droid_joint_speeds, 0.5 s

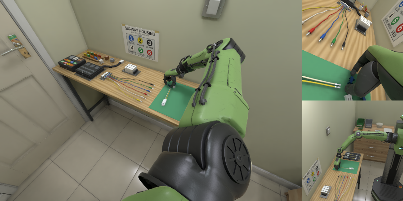R joints -53 97 57 30 100, 374 -676 817, 0 0 -100, 100 -8 0, 14, tips 15 27 125, 15 67 126, 6 44 75, -10 40 66. Torso joints 636. Head -55 48. Camera 95 -65 1390, 38 -55 -74, -82 -57 0

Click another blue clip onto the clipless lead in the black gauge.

[0.00, 0.00, 0.00, 0.00, 0.00, 1.00, 0.000, 0.007, 0.000, 0.000, -0.012, 0.001, 0.000, 0.000, 0.000, 0.000, 0.000, 0.000, 0.000, 0.00, 0.00]
